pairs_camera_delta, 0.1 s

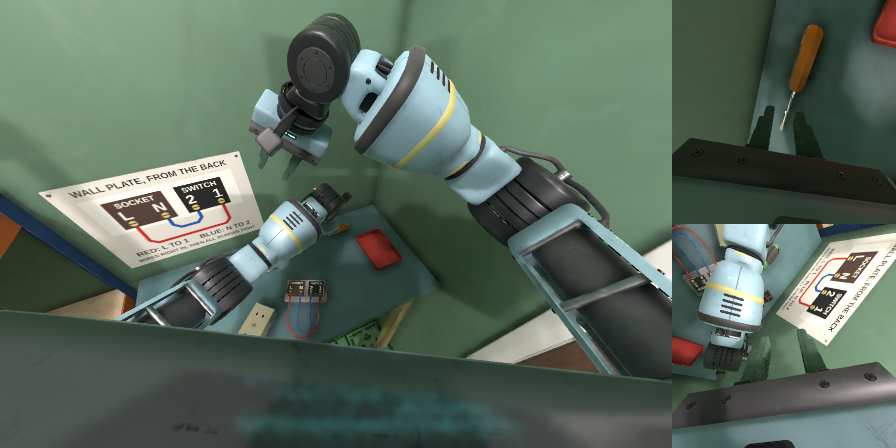R -113 -106 418, -49 39 78, -86 -38 -34, 36. L -51 8 766, -14 32 94, 43 87 -24, 27. Base. Head 6 47. Camera 1444, 0 -68 -73

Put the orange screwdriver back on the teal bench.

R: position x=+0 y=+0 z=+0 | L: position x=-9 y=-4 z=-30 rotation rx=+8.5 ry=+0.7 rz=-0.7 grip=+4
